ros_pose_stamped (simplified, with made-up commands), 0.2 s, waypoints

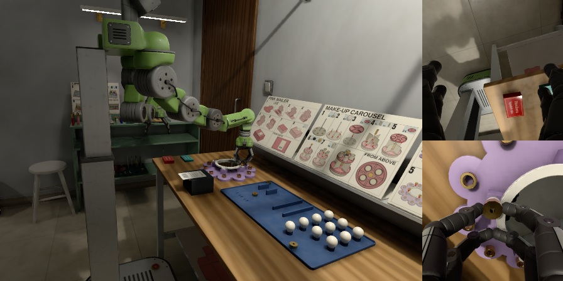R 625 60 64, 0 0 -100, -87 50 0, 19, tips 18 -17 146, 18 18 146, -18 6 142, -18 -6 142. L 269 564 151, 0 0 -100, 95 -31 0, 126, tips 18 74 147, 18 -74 147, -18 -74 147, -18 74 147. Base. Camera -130 -1120 539, 41 88 -25, 91 -42 4
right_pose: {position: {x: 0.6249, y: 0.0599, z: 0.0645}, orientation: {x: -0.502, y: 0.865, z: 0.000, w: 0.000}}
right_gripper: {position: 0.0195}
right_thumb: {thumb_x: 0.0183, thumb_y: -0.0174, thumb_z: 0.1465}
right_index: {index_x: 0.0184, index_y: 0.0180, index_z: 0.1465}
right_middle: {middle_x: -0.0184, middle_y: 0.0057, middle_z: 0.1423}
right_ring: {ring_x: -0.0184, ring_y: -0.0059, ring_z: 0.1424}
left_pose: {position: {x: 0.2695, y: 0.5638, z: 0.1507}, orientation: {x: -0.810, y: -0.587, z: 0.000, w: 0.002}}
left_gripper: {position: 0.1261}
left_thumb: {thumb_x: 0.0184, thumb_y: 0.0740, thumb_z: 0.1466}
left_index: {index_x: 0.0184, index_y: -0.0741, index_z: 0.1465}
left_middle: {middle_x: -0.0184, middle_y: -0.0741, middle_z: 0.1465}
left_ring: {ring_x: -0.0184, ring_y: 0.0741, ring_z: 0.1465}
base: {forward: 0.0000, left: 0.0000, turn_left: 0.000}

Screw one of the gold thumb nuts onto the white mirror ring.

right_pose: {position: {x: 0.6317, y: 0.0542, z: 0.0644}, orientation: {x: -0.265, y: 0.964, z: -0.001, w: -0.001}}
right_gripper: {position: 0.0041}
right_thumb: {thumb_x: 0.0183, thumb_y: -0.0032, thumb_z: 0.1412}
right_index: {index_x: 0.0184, index_y: -0.0035, index_z: 0.1378}
right_middle: {middle_x: -0.0184, middle_y: -0.0025, middle_z: 0.1388}
right_ring: {ring_x: -0.0184, ring_y: 0.0019, ring_z: 0.1387}
left_pose: {position: {x: 0.2695, y: 0.5639, z: 0.1507}, orientation: {x: -0.810, y: -0.587, z: 0.000, w: 0.002}}
base: {forward: 0.0000, left: 0.0001, turn_left: 0.000}
